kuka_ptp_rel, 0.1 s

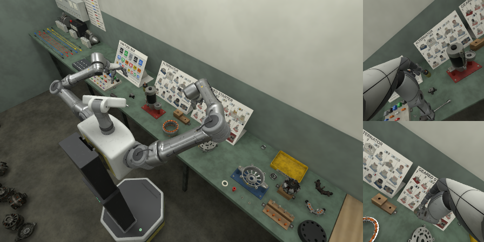R joints 120 67 -103 105 -89 56 -116, 604 -132 309, -1 10 -99, 100 5 0, 8, tips 16 34 134, 17 67 135, 7 49 68, -11 46 60. L joints -10 85 43 138 86 -89 42, 431 457 305, 0 0 -100, -100 0 0, 104, tips 9 10 133, 25 -112 135, 6 -113 135, -11 -113 131. Torso joints 705. Base. Camera -186 -702 1254, 49 43 -76, 67 -74 2

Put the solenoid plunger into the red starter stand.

R: PTP_REL {A1 -0.02, A2 0.07, A3 0.00, A4 0.02, A5 0.00, A6 -0.03, A7 -0.04}
R: GRIP(0.0)
L: PTP_REL {A1 0.03, A2 0.06, A3 -0.01, A4 0.05, A5 0.02, A6 0.00, A7 0.08}
SET_base({forward -3.1, left 29.7, turn_left -0.06})
